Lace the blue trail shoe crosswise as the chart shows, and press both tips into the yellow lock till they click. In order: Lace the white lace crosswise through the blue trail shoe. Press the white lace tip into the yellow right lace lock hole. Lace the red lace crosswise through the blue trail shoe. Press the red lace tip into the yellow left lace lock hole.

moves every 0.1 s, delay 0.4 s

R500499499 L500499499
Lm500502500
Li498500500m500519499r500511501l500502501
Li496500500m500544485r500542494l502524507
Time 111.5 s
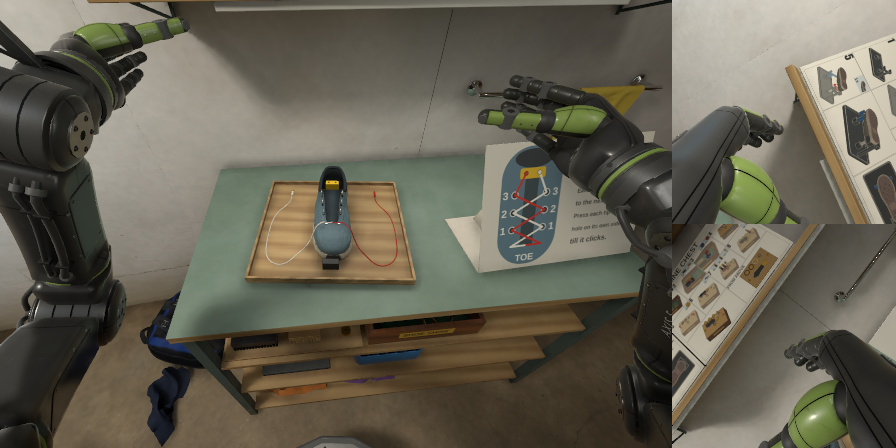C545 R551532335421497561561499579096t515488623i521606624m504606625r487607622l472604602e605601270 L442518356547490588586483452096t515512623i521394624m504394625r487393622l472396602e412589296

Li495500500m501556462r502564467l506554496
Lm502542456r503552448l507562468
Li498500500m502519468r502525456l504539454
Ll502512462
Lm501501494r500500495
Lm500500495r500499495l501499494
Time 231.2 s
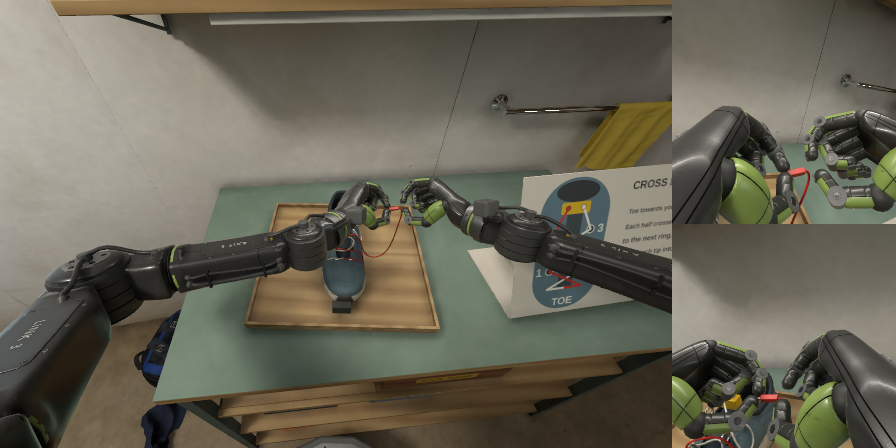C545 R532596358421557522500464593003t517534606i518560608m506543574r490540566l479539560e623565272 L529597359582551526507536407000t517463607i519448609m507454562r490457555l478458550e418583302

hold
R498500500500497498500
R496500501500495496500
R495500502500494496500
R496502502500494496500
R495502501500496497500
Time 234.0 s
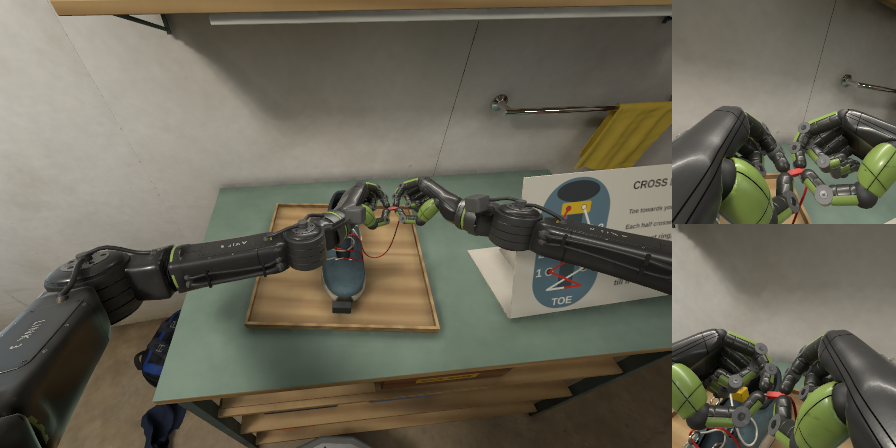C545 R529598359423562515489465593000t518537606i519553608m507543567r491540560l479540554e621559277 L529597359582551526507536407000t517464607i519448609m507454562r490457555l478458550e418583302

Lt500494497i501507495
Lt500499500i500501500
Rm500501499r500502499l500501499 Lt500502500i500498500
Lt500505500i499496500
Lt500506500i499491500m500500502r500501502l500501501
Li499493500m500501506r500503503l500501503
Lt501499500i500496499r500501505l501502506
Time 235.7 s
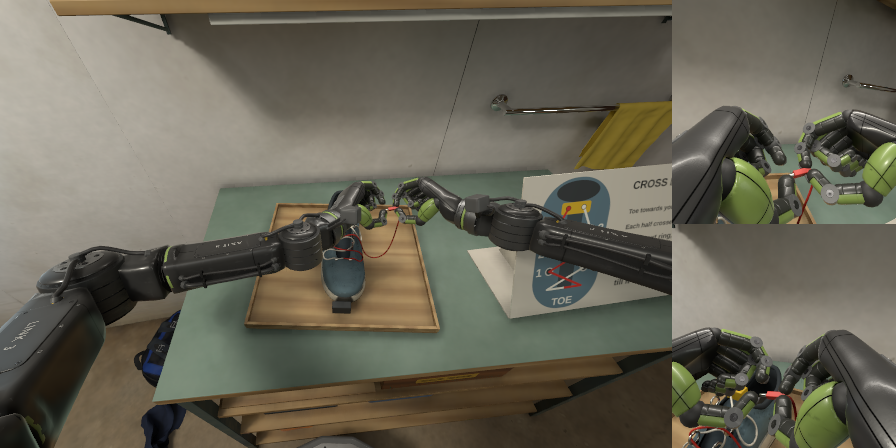C545 R529598359423562515489465593000t518537606i519553608m507545562r490543556l478542550e620559277 L526597359582552526506537407003t518466607i518440608m507457574r490460566l478460557e416583301

R493511498501501504500 L484503497505496514500
R490519498501501506500 L484504497505496514500
R488524498502502508500 L486505497505497513500e499489503
R487527498503503510500 L488507498504497513500
R486529497502503510500 L488511498504496513500
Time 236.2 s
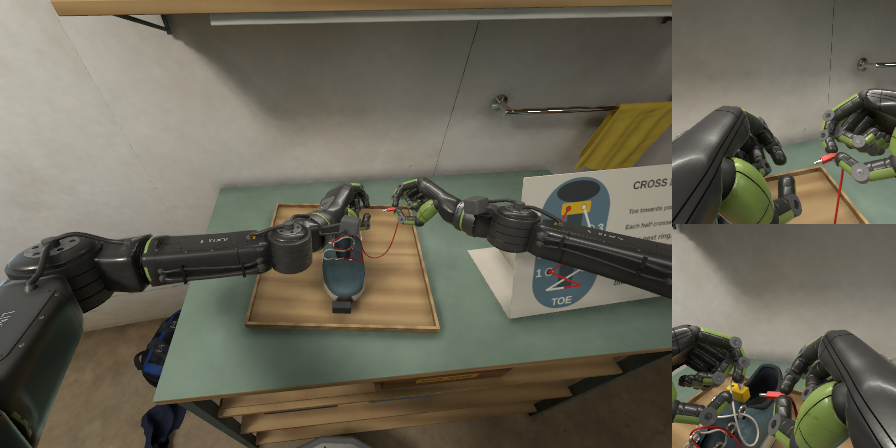C545 R528599359422561515490464593000t518537606i519553608m507545562r490543556l478542550e620561277 L518600358566566535502546411003t518466607i518440608m507457574r490460566l479461559e411576302

R486528497502503510500 L488515499505496514500
R486520498502502507500 L489520499505497513500
R487512499501501503500 L491521500504498511500
R487505501 L494520500502498506500e504505500
R488503500 L497516500501499502500
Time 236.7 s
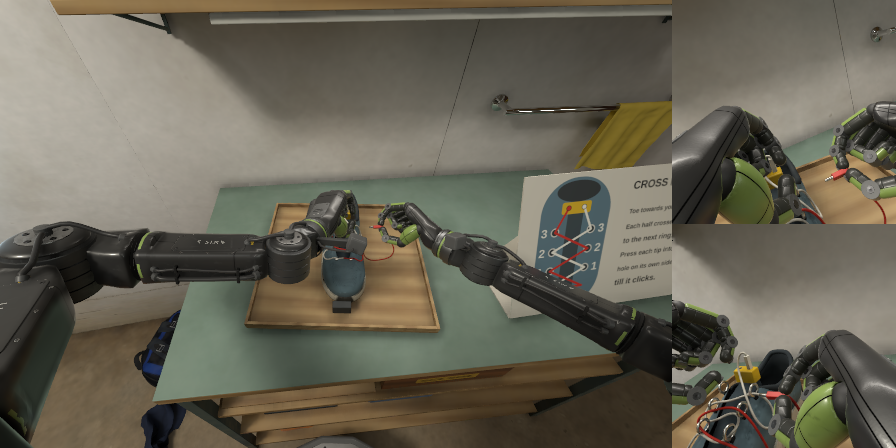C545 R522612358414547520500460592000t518537606i519553608m507545562r490543556l478542550e614588272 L510605358545577546496553415003t518466607i518440608m507457574r490460566l479461559e411571303

R493500500 L499508499
hold
hold
L499499499
R499499499
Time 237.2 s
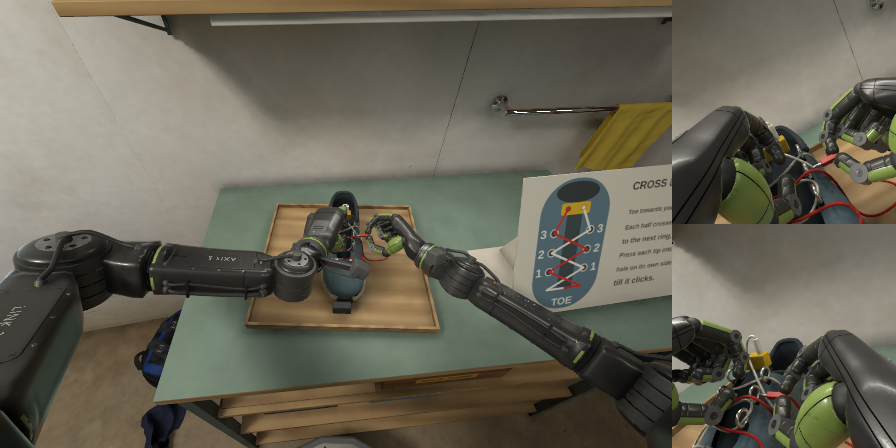C545 R516618359412542522503459591000t518537606i519553608m507545562r490543556l478542550e606601269 L506616358533580551491556418003t518466607i518440608m507457574r490460566l479461559e413575303

hold
hold
hold
hold
hold
hold
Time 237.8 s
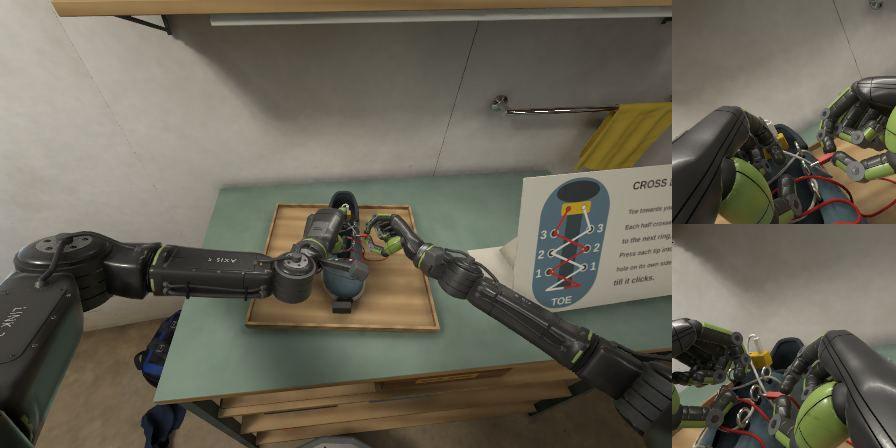C545 R515618359412542522503459591000t518537606i519553608m507545562r490543556l478542550e606601270 L506616358534580551491556418003t518466607i518440608m507457574r490460566l479461559e413575303

R498498499
R496498500
R494498500
R494498499
R494498499
R494498499
R494498499
R494498498
R494498498
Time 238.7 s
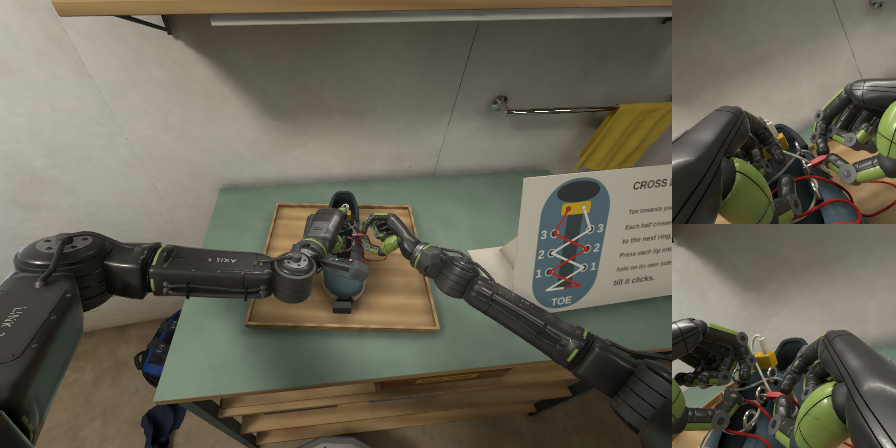C545 R513618359412542522503459591000t518537606i519553608m507545562r490543556l478542550e605601271 L506616358534580551491556418003t518466607i518440608m507457574r490460566l479461559e413575303

R494498499
R496498499
hold
hold
hold
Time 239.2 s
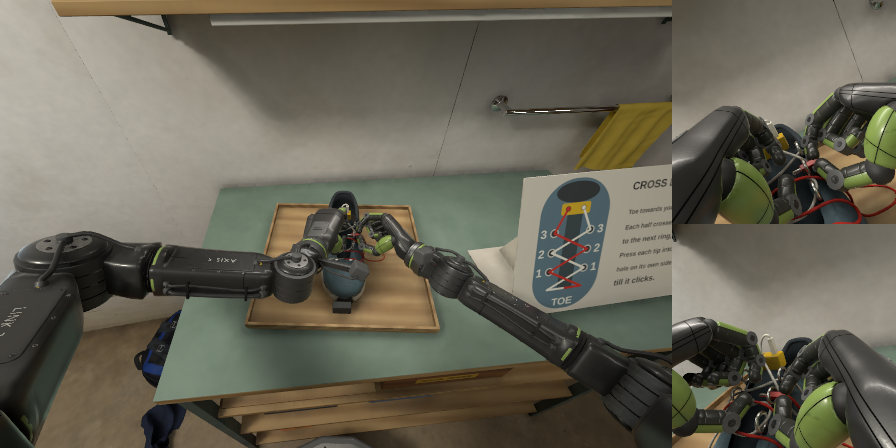C545 R510617359412542522503459591000t518537606i519553608m507545562r490543556l478542550e603602271 L506616358534580551491556418003t518466607i518440608m507457574r490460566l479461559e413575303

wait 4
L501500499498498499500
L502501500497496498500
L503501500496495497500
L503501500496495497500
L503502500
L502502501499499499500
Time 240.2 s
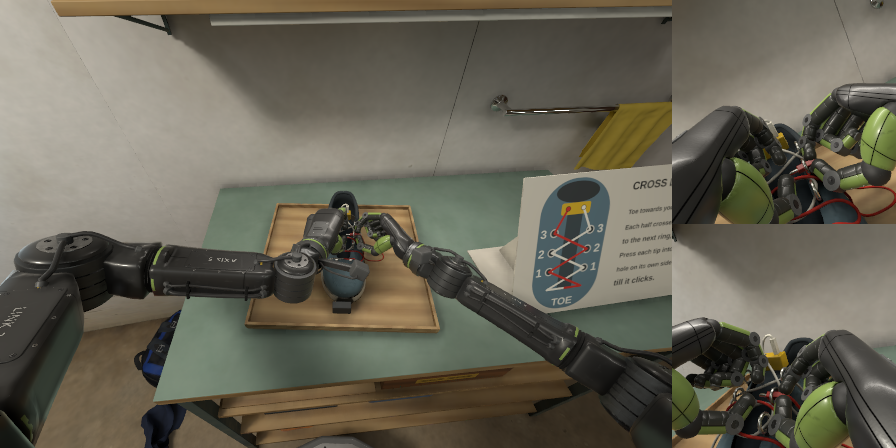C545 R510617359412542522503459591000t518537606i519553608m507545562r490543556l478542550e603602272 L506616358533580550492555417003t518466607i518440608m507457574r490460566l479461559e413575303

L501501501
L500500500
hold
Lt499496500i500505500
hold
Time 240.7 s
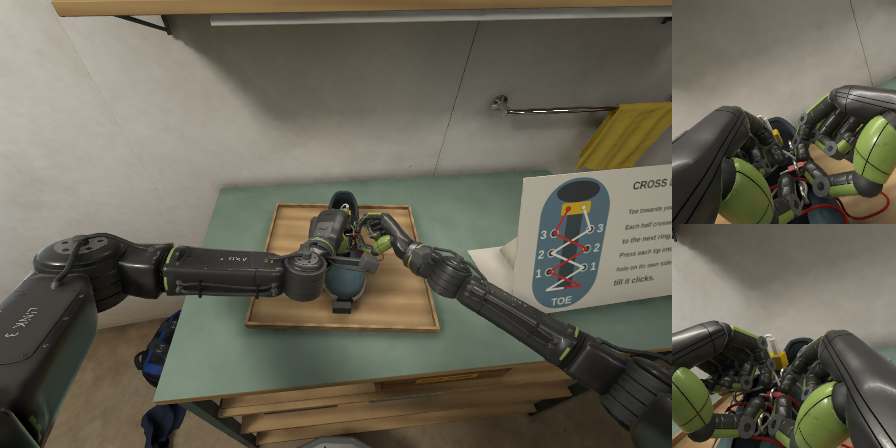C545 R510617359412542522503459591000t518537606i519553608m507545562r490543556l478542550e603602272 L508617359533581548499551414003t518466607i518440608m507457574r490460566l479461559e416577303

Lt500496500i501505500
Lt501500500i501505500
Lt501503499i501505499
Lt500502499i500501499
Lt501495496i501505496m500500498r500500499l500500499
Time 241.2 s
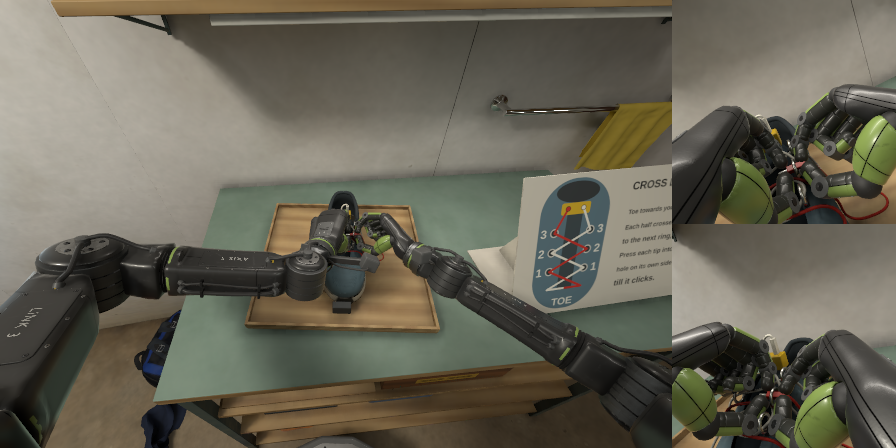C545 R510617359412542522503459591000t518537606i519553608m507545562r490543556l478542550e603602272 L508618359533581548500551414000t517463607i519444608m507457574r490460566l479461559e417577304

Lt501488494i502510494m500500497r500500497l500500497
Lt501485492i502513492m500500497l501500497
Lm500500497r500500497
Lt501490495i502509495m500500497r500500497l501499497
Lt501493497i501506497m500500497
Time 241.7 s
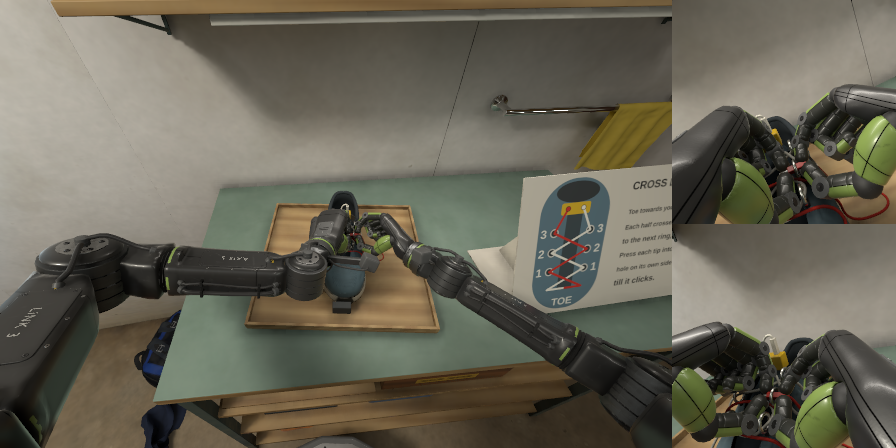C545 R510617359412542522503459591000t518537606i519553608m507545562r490543556l478542550e603602272 L508618359533581548500551414000t518464606i519447607m507457574r490460566l479461559e417577303

Lm500500497r500500497
Lm500500497r500500497l500500498
Rt502516491i503486490m500499503r500499502l500499501 Li501507496m500500497l500500498
Rt501506497i501497496m500498507r500498506l501499503 Lm500500497r499499497l500500498
Rt500498500i499506499m500499507l501497506 Lt500492496m500500497l500499499
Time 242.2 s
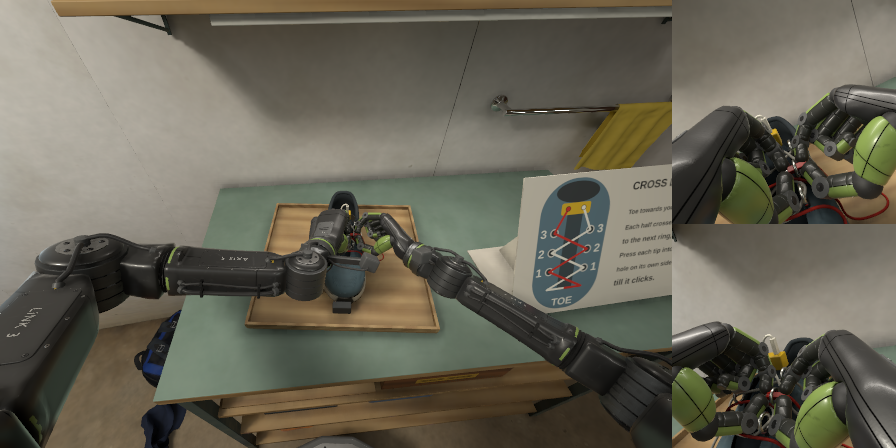C545 R510617359412542522503459591000t518537606i519553608m507545562r490543556l478542550e603602272 L508618359533581548500551414000t518463606i519447608m507457569r491460561l479460554e417577304

Rt500497501i499507500m500500508r500499508l501498507 Lt500493496m500499498l500499499
Rt500496501i499507501m500500503r500499505 Lm500499498r500499499
Rt500497501i499504501m500500502r500499503 Lm500499499l500499499
Rm499500502r500500501l500500501 Lr500498499
Rt500498500l500500501
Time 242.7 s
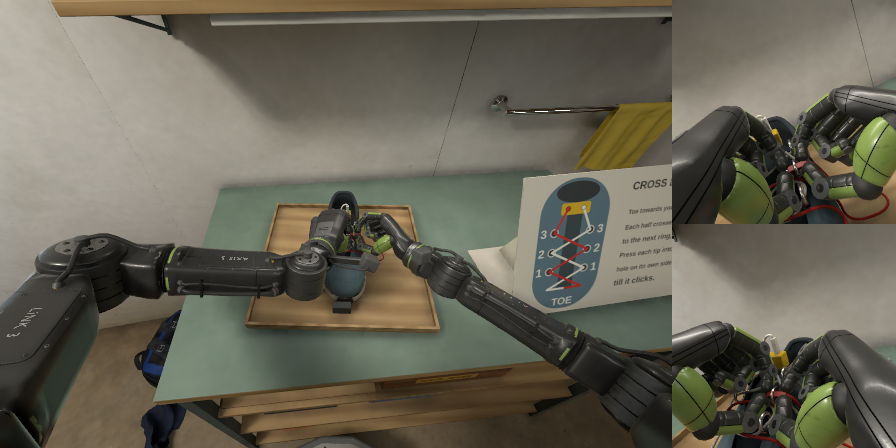C545 R510617359412542522503459591000t517537606i519556607m507543569r490541561l479539555e603602272 L508618359534581548500551414000t518463606i519447608m507456564r490459557l479460552e417577304

hold
R501498500i499504502m500500501
R503498500
R506497500t500501500 L498499499
R507496500 L495498499
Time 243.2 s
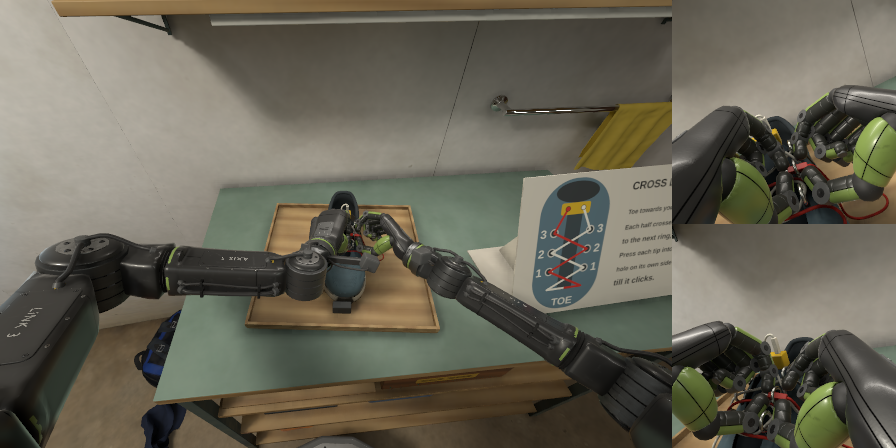C545 R510617359412542522503459591003t517533606i518559607m506543573r490540566l479539559e603602272 L508618359533581548500551414000t517463606i519447608m507455563r490458556l478458551e417577304

R505494498i500500499 L491498498
R505490497i500498499 L489497498500500503500
R504485497 L489496497500500506500
R500482497501501499500i500498500 L490493497499499510500e500485505
R496481497503501498500 L491491498498498513500e503480508
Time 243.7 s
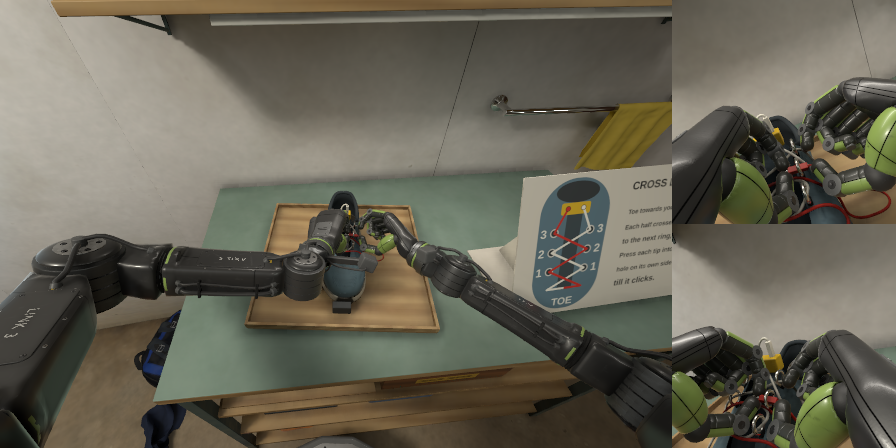C545 R512616359412542522503459591005t517533606i518562609m506543574r490540566l479539559e604601271 L507617359533581548500551414000t517463606i519447608m507455563r490457556l478458551e416577303

R490484497504501496500 L490488499496500508500t501492496
R484488497506502495500 L488487499494501500500
R479491496507502494500 L487487499493502492500t501492496i501507496
R478493496507502494500 L489488498493503486500t501491495i501508495
R482494497506502495500 L490489499494503484500t502489494i502510494
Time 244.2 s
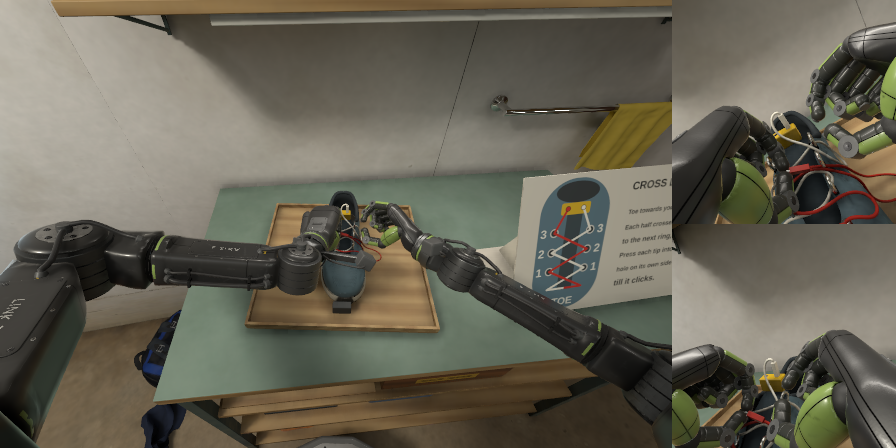C545 R512608358413543524503456590003t517534606i518560608m506543574r490540566l479539559e607597272 L502615358520586546493548413000t517463606i519448608m507455563r490457556l478458551e414571305

R490497498503501497500 L494493499496502490500t502487493i502511493
Lt502487492
L501498499500501499500t503486492
Lt502487492r500499499
Lt502492496i502506496m500499498r500499498l500499498
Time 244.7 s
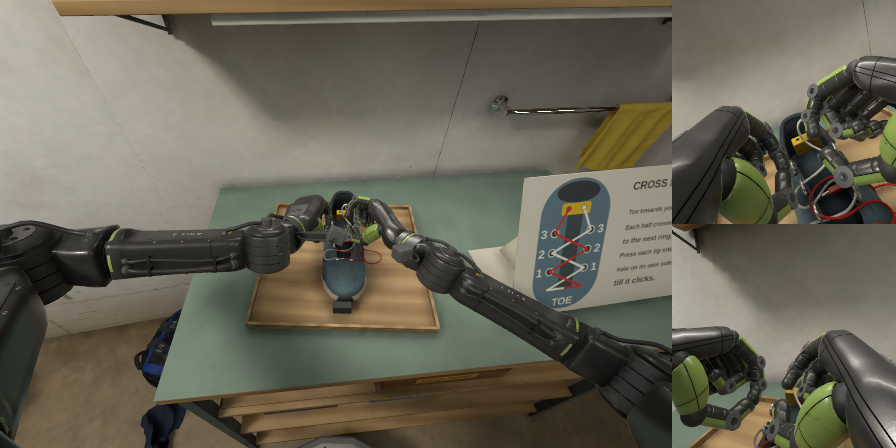C545 R503605357419548533502446584003t517534606i518560608m506543574r490540566l479539559e603600275 L497609358537586535497539408000t517460606i520451607m507455563r490457556l478458551e404568300

Lt501497498i501502498m500499497
R502499499499500499500 L501499498500499501500t501499499i501500499m500500498l500500499
R509500498497501497500 L503501496501498503500t501502499i500496500m500500502r500502502l500500502
R518500496495503495500 L507502494502496506500t500506500i499491501m500501507r500502506l501503507
R525500495492504492500 L510504491502494510500t500507501i499490501m499502512r500503510l501503508
R527500495491504491500 L513505489503493512500i499493501
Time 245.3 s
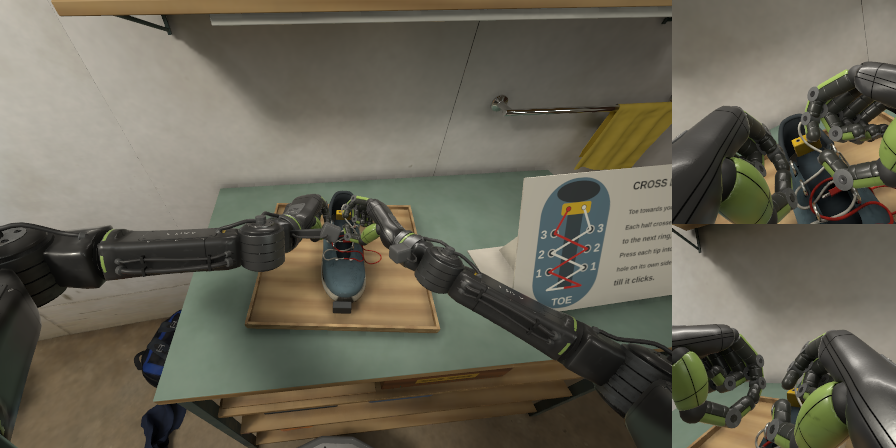C545 R503605357419549533501446584003t517534606i518560608m506543574r490540566l479539559e602600275 L497609357539586534497538408000t517460606i519450607m507454561r490457555l478457549e402568299

R523500496492503493500 L512505489503493511500t500502501m500500507
R515500497495502495500 L510506492502494509500r500500502l500500502
R506499498498501497500 L508507497502496506500m500500502r500500502
L506508500501498503500l500500502
L505507502t500499500i499501500e509501503
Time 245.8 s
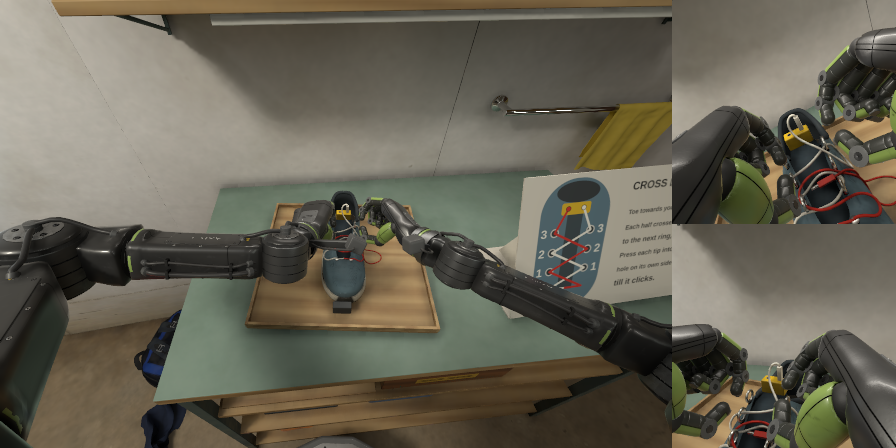C545 R512606356425559531501454589003t517534606i518560608m506543574r490540566l479539559e611588276 L499611355527588538499540408003t517466606i519440608m506457569r490460562l479461556e411569304

L504506502
L502502501
hold
hold
hold
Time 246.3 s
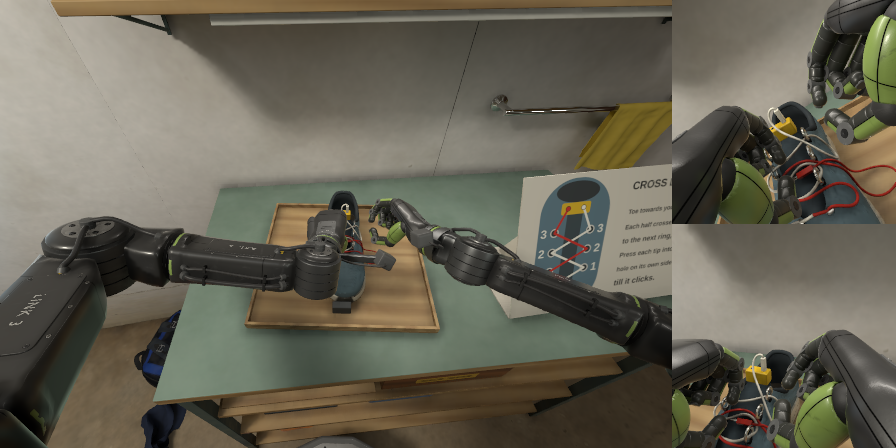C545 R517606355430565529501460592003t517534606i518560608m506543574r490540566l479539559e614583276 L504615353513590543501543410004t517467606i518439608m506457575r490460566l478461560e421572307

L499500499i500501499
L500502500500498500500t501496498i501505498m500500498r500500499l501500499
L500503500501495500500t500500499i500502499m500499500r500499500l501500500
L500503500501494500500t501495498i501505498m500500498r500499498l500500498
L500504500501495501500t500501500i500500501m500500501r500500501l500500501
L500503500t500497499i500504499m500500499r500500499l500500499
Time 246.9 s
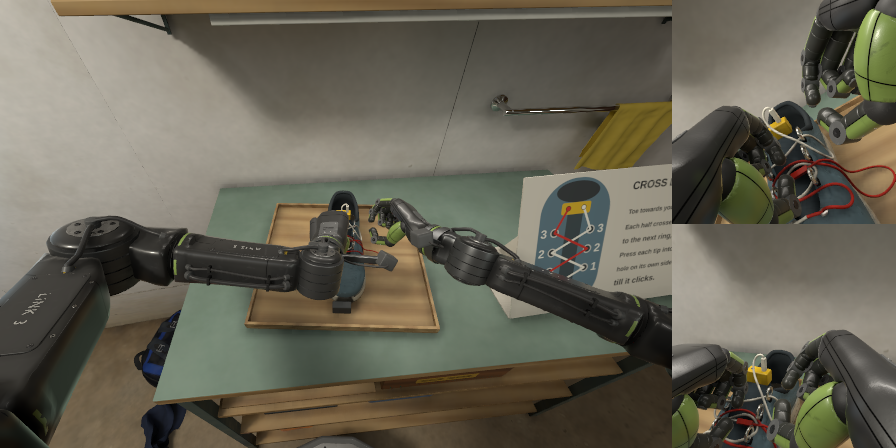C545 R517606355430565529500460592003t517534606i518560608m506543574r490540566l479539559e614583276 L505616354513589543501543410003t517466606i518440608m506457574r490460566l478461560e422572307

L500503501500499500500t499501501i499498501m500500501r500500501l500500501
L499503501
L499503501
L499503501t500501501
L499503501
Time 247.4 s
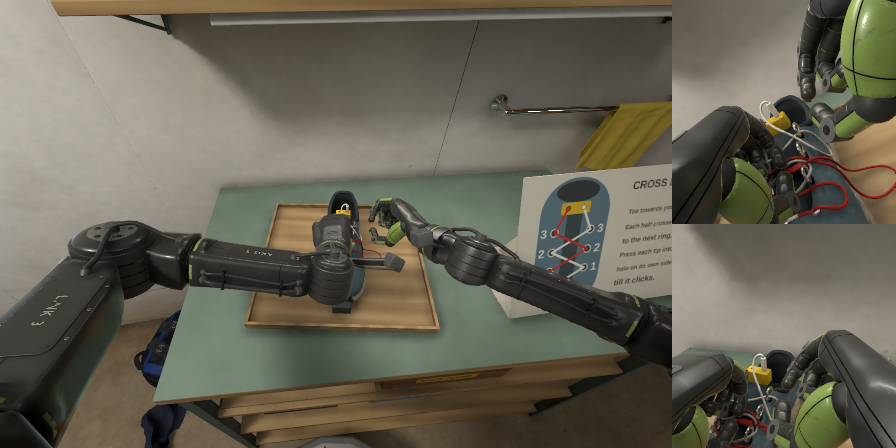C545 R517606355430565529501460592003t517534606i518560608m506543574r490540566l479539559e614583276 L505619354509589545507544410000t518463605i519444607m506457573r490460565l479461559e426575308

L500503501
L499499499i500500501
hold
hold
Li500499501
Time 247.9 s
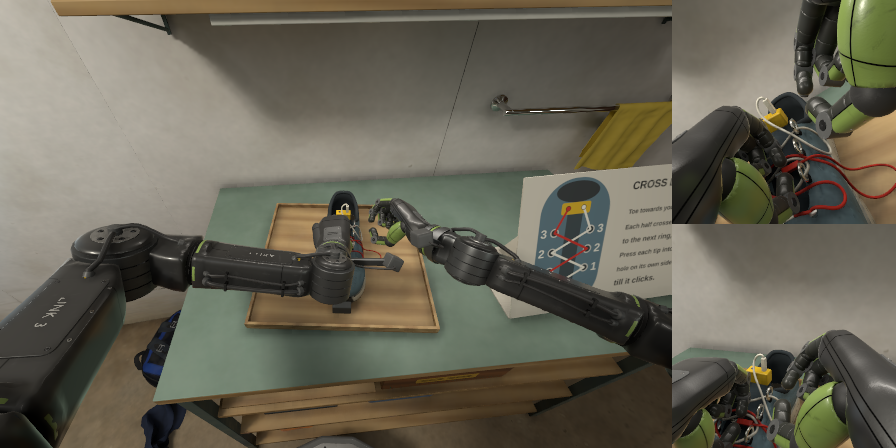C545 R517606355430565529501460592003t517534606i518560608m506543574r490540566l479539559e614583276 L505620356509589545508544411000t517464606i518442607m506457574r490459566l479461560e426576307

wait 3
Lt500498500i500502501
L500500499t500496500i500505500
hold
Lt500496500i501506499
Lt500500499i500502498
Lt501497498i501505497m500500498r500500498l500500498
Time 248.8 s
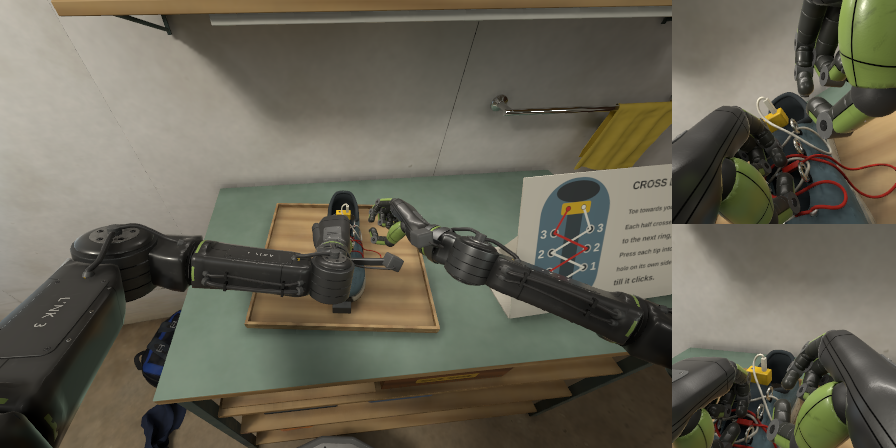C545 R517606355430565529500460592003t517534606i518560608m506543574r490540566l479539559e614583276 L505620355509589544508544410000t517464606i519442608m506457574r490459566l479461560e426576307

Li501506497m500500497r500500497l501500497
Lt501496498m500500497
Lm500500497r500500497l501499497
Lm500500497r500500497
Lm500500497l500500498
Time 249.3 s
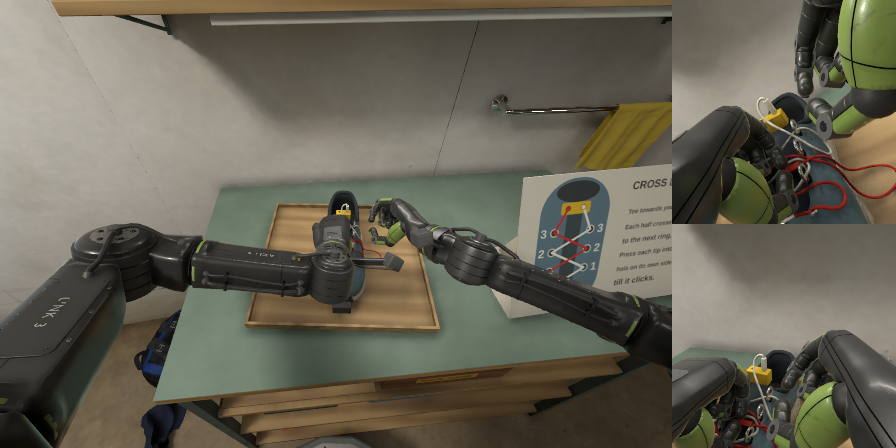C545 R517606355430565529501460592003t517534606i518560608m506543574r490540566l479539559e614583276 L505620355509589544508544410000t517462606i519445608m506457573r490459566l479461559e426576307

Lm500500497r500500497l500500498
R502499499500500501500 L499498498t500494497i501507496m500500497l500500498
R505498500500499504500 L499495496m500500497r500500497l500499498
R510497500500498507500 L499491496m500500497r499499498l500499498
R515496500500498510500 L500488496m500499498
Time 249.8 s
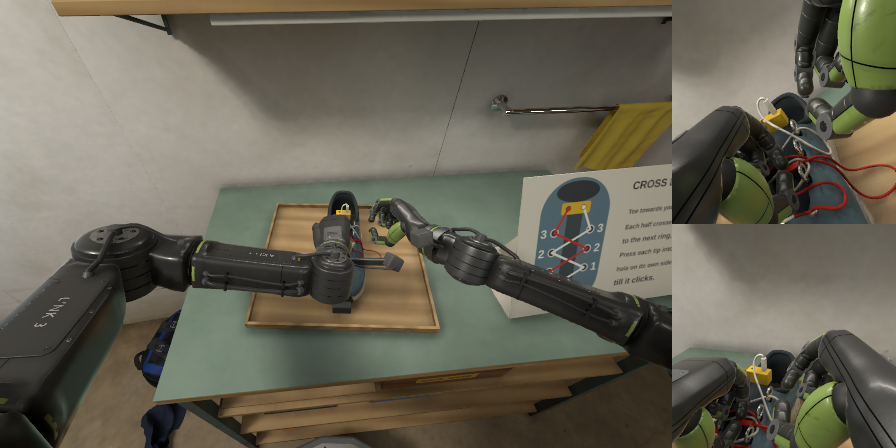C545 R517606355430565529501460592003t517534606i518560608m506543574r490540566l479539559e614583276 L505620355509589544508544410000t518462606i519445608m506457568r490460561l479460555e426576307

R517496500500498511500 L502484497m500499498r500499499
R516497500501498511500 L505480499500500501500m500499499r500499499l500499499
R510499501501498509500 L510481501499501504500m500499499
R502502501500498505500 L517485503498503507500e519486508
R495503502500499503500 L522489503498504510500r500499499e528484509
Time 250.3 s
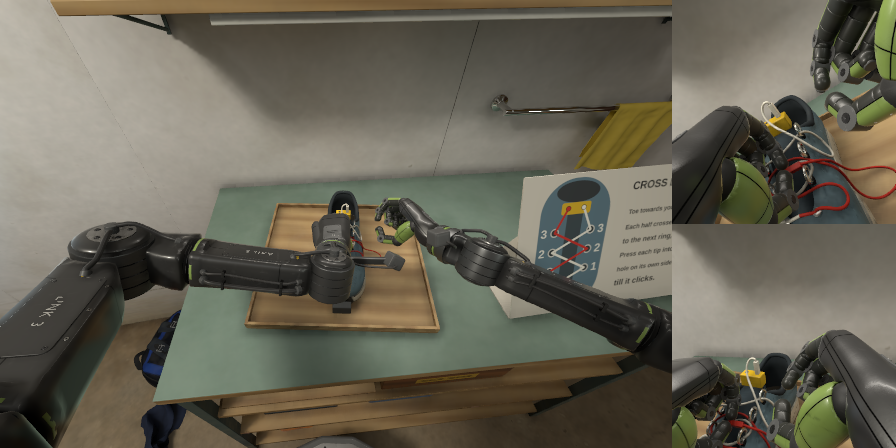C545 R521605355423558527502460592003t517534606i518560608m506543574r490540566l479539559e616584272 L505617354509589544508544410000t517462606i519445609m507456564r490459558l479459552e426575308

R492503502 L524491504498504513500e532485508
L521493503498504512500e528489505
R497500499 L516494502498503508500e521491503
L508496500499502504500
L502498499
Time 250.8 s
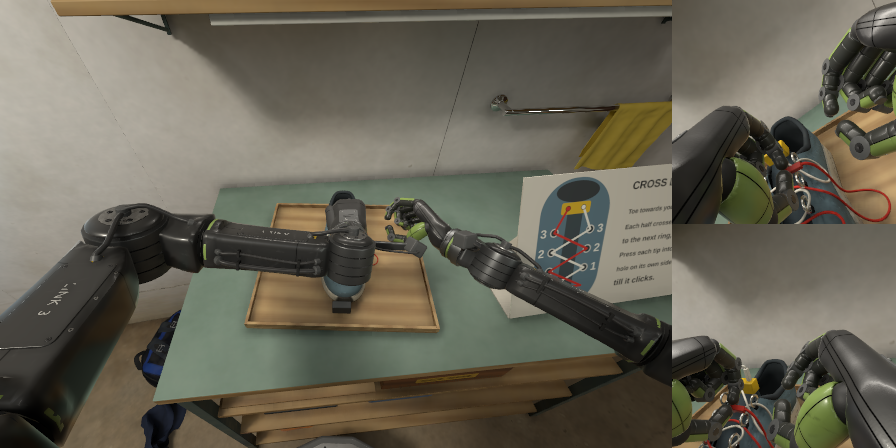C545 R525605356415547525505461592003t517534606i518560608m506543574r490540566l479539559e617588268 L512610355502591542500542409000t517462606i519445609m507455563r490458557l478458551e434568311

L499499499500500500500
hold
L499499499
hold
hold
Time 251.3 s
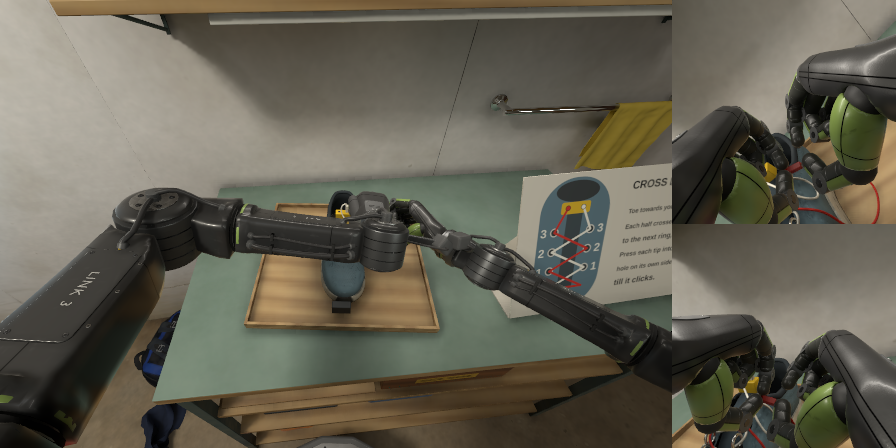C545 R523606356415547525505460592003t517534606i518560608m506543574r490540566l479539559e615589268 L519607356491591540490539408000t517462606i519445609m507455563r490457556l478458551e443564313

hold
hold
R497500499499500503500
R496502499498501506500
R495504499498501507500
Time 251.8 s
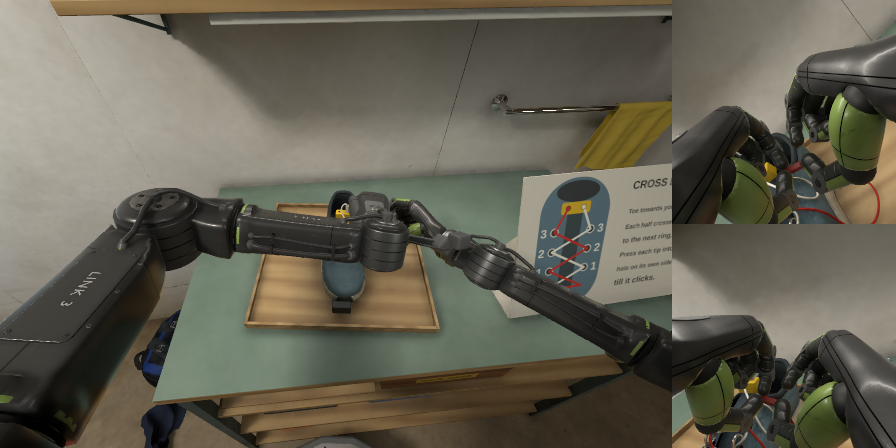C545 R523606356415547525505460592003t517534606i518560608m506543574r490540566l479539559e615589268 L519608356491591540490539408000t517462606i519445609m507455563r490457556l478458551e443564313

R495505499499501507500
R494503499
R493501500500500502500
hold
R498499499
